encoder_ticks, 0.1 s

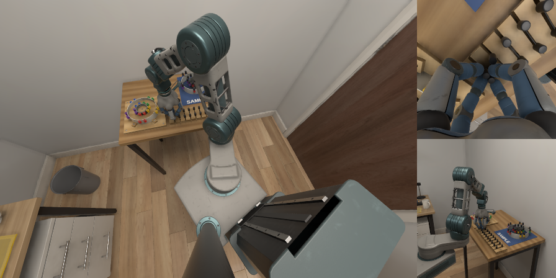R joints 33 -51 9 125 0 46 -140, 492 0 29, 0 0 -100, -92 39 0, 23, tips 0 -19 158, 17 0 158, 0 22 158, -11 0 158. Torso joints 511. Base. Camera -9 125 651, 37 -27 -89, -59 -81 0
2426,1472,2151,3471,2050,2570,460,23,0,-19,158,17,0,158,0,22,158,-11,0,158,511,0,0,2048

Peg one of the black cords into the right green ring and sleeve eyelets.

2426,1472,2151,3471,2050,2570,460,6,0,-14,155,8,0,154,0,15,155,-4,0,154,511,0,0,2048
